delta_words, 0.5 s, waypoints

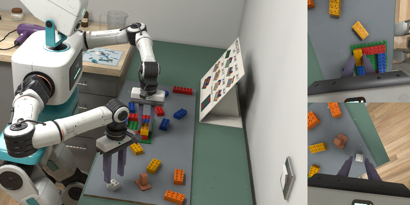R -51 964 1156, 0 100 0, -70 0 -71, 48. L 51 968 1475, 0 100 0, -100 0 9, 30. Base. Camera 1024, 4 50 87, 100 -9 0

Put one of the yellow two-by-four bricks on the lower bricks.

R right 0 L left 1 down 11 away 1 tipaway 0 close 30 B500500500
